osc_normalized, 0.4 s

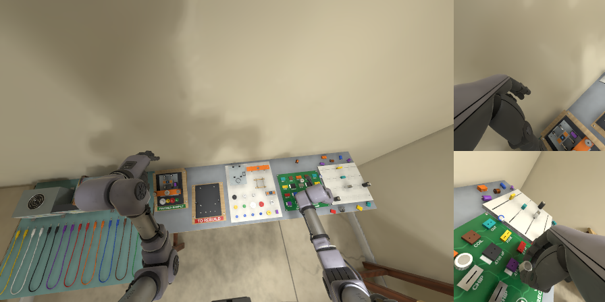R 318 -523 46, 0 1 -100, 0 -100 -1, 13, tips 15 33 124, 22 62 125, 5 60 125, -11 40 61, -27 38 56. L 427 265 373, 6 6 -100, -99 15 -5, 96, tips 15 12 123, 26 -105 124, 5 -106 125, -16 -106 122, -40 -102 103. Base. Head -6 64. Camera 221 -6 930, 43 -4 -90, -10 -100 0

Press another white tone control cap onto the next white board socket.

[-0.080, 0.144, 0.116, -0.008, 0.000, 0.000, 1.00, 0.000, 0.000, 0.000, 0.000, 0.000, 0.000, 0.000, 0.000, 0.000, 0.000, 0.003, -0.020, 0.000, 0.003, -0.014, 0.000, 0.000, 0.000, 0.000, 0.000, 0.000, -1.00, 0.000, 0.000, 0.000, 0.000, 0.000, 0.000, 0.000, 0.000, 0.000, 0.000, 0.000, 0.000, 0.000, 0.000, 0.000, 0.000, 0.000, 0.000, 0.000, 0.000]
